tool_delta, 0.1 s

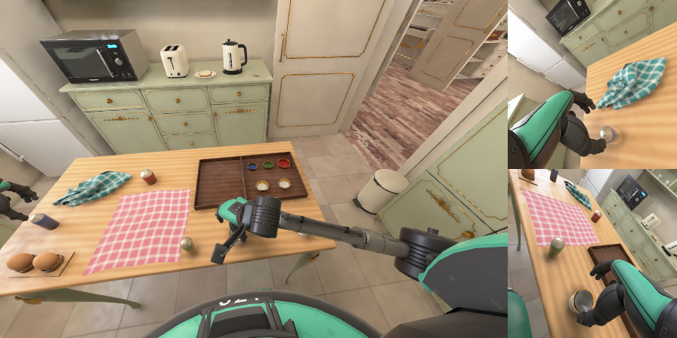R -61 488 210, 0 100 -1, -71 0 71, 75, tips 15 2 125, 24 92 126, 6 91 125, -10 40 66, -21 39 60. L -696 465 264, 1 100 0, 49 0 -87, 60, tips 15 -10 124, 24 -84 125, 6 -84 125, -10 -40 66, -21 -39 59. Base. Head -8 46. Camera 565, 0 74 68, 100 0 0

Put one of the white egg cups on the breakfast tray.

R498494509500500500497t500502500i500498500m500497500r500500500l500500501 L500500500500500500501t500500500i500500499m500500500r500500500l500500500
